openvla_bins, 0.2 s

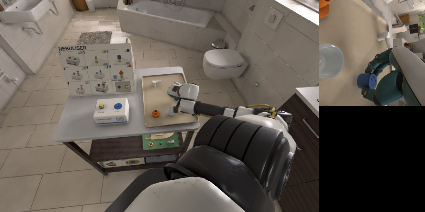R 102 -57 870, 29 23 93, -80 -47 37, 25, tips 15 25 124, 24 65 125, 6 66 125, -9 40 58, -21 40 53. Base. Head -47 52. Camera 700, 0 -61 -79

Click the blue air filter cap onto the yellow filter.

112 112 107 128 123 121 28 128 128 128 128 128 128 128 128 128 128 128 128 128 129 127 128 128 128 128 128
